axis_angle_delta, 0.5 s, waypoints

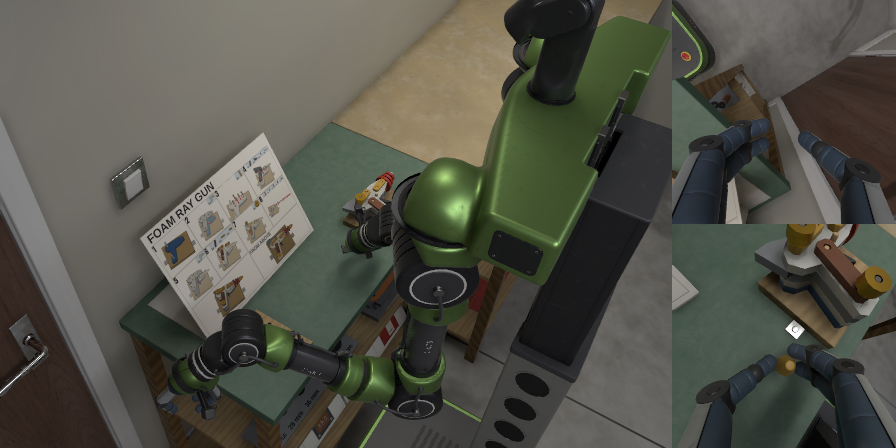R 379 -147 42, 25 -50 -83, -70 -69 20, 14, tips 0 -16 145, 12 12 146, -12 17 147. L 420 459 136, 23 11 -97, 55 80 22, 30, tips 0 24 146, 12 -24 146, -12 -23 146. Base. Camera -106 829 1281, 34 -59 -73, -85 -53 3

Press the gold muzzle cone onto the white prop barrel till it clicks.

right position: 0.9 -1.8 3.1; rotation: 0.92 0.29 -0.28 9.7; gripper: 0.0; thumb: 0.0 0.2 0.0; index: 0.0 0.0 0.0; middle: 0.0 -0.4 -0.1
left position: 0.0 0.0 0.0; gripper: 3.0; thumb: 0.0 0.0 0.0; index: 0.0 -0.1 0.0; middle: 0.0 0.0 0.0
base: 0.0 0.0 0.0
